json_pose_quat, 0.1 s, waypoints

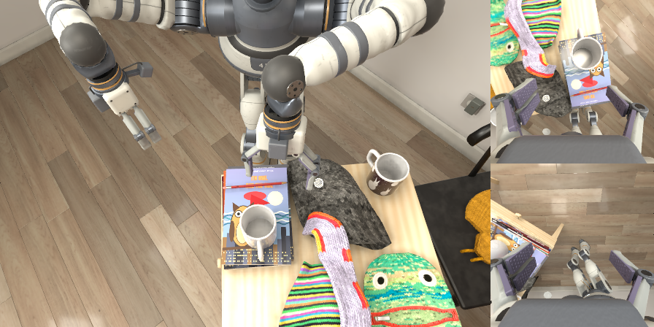R 398 -259 261, 0 0 -100, -72 -69 0, 120. L 495 71 242, 26 -1 -97, -7 -100 0, 112. Camera 774 94 829, -45 -15 -88, -13 99 -10
{"right": {"position": [0.398, -0.259, 0.261], "rotation": [0.002, -0.919, 0.394, 0.002], "gripper": 0.120}, "left": {"position": [0.495, 0.071, 0.242], "rotation": [0.003, 0.991, -0.035, 0.130], "gripper": 0.112}}

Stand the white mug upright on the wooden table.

{"right": {"position": [0.416, -0.283, 0.233], "rotation": [0.002, -0.885, 0.465, 0.002]}, "left": {"position": [0.528, 0.039, 0.215], "rotation": [0.007, 0.989, -0.036, 0.140]}}
